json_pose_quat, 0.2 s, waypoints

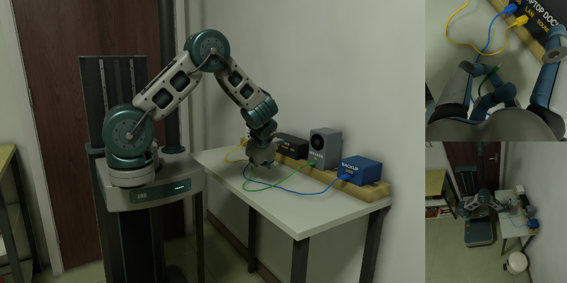R 94 451 44, -54 43 -73, 84 32 -44, 2, tips 0 -25 159, 118 0 143, 0 -5 147, 24 0 98. Base. Camera 893 -165 421, -85 44 -28, 46 89 -1
{"arm": {"position": [0.094, 0.451, 0.044], "rotation": [0.369, -0.584, -0.723, 0.003], "gripper": 0.002, "thumb": [0.000, -0.025, 0.159], "index": [0.118, 0.000, 0.143], "middle": [0.000, -0.005, 0.147], "ring": [0.024, 0.000, 0.098]}, "base": [0.000, 0.000, 0.000]}

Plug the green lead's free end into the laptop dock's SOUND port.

{"arm": {"position": [0.090, 0.465, 0.054], "rotation": [0.367, -0.598, -0.713, 0.000], "gripper": 0.000, "thumb": [0.000, -0.011, 0.153], "middle": [0.000, -0.017, 0.136]}}
